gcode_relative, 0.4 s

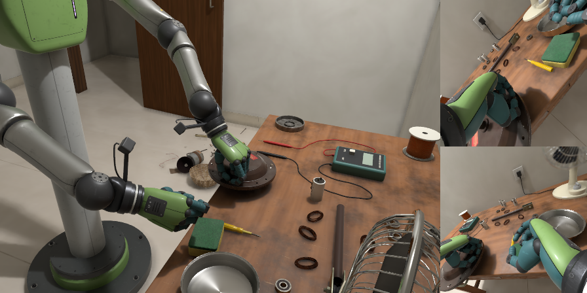R 731 -153 821, 8 86 -51, 100 -7 3, 5, tips 18 33 107, 18 61 108, 6 44 74, -10 40 66, -22 39 59. L 720 16 765, 9 -1 -100, -98 17 -9, 0, tips 18 -34 106, 19 -56 108, 6 -44 70, -10 -41 63, -21 -39 56. Camera 1103 -649 1318, -47 73 -50, 84 54 1

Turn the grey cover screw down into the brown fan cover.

T1 G91 G1 X0.0 Y0.0 Z0.0 A0.0 B0.0 C0.0 S4.8
T2 G91 G1 X-1.4 Y0.2 Z-1.0 A-0.1 B0.4 C29.5 S0.0
T2 M100 (thumb) -0.2 -3.6 0.7
T2 M100 (index) -0.1 0.0 -0.1
T2 M100 (middle) 0.1 0.0 5.1
T2 M100 (ring) 0.1 1.1 2.4
T2 M100 (little) -0.2 0.0 3.0
